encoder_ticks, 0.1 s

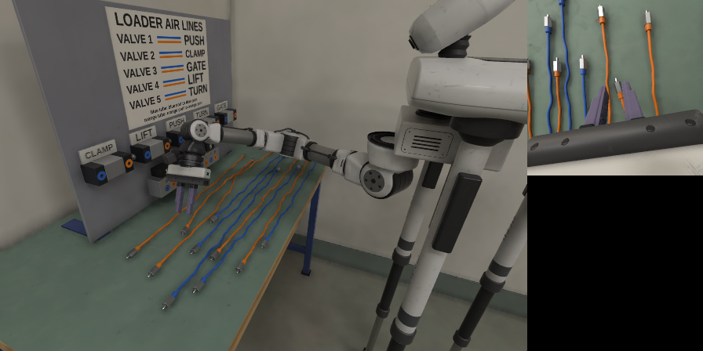R joints 31 86 -74 94 106 -83 -37, 737 243 74, -10 49 -87, 98 18 -2, 22. Torso joints 562. Base. Camera 276 750 503, 36 -82 -44, -91 -41 2
2397,3029,1207,3114,3253,1103,1630,22,562,0,0,2048

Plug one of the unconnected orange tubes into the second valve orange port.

2395,3021,1202,3111,3247,1105,1620,22,562,0,0,2048
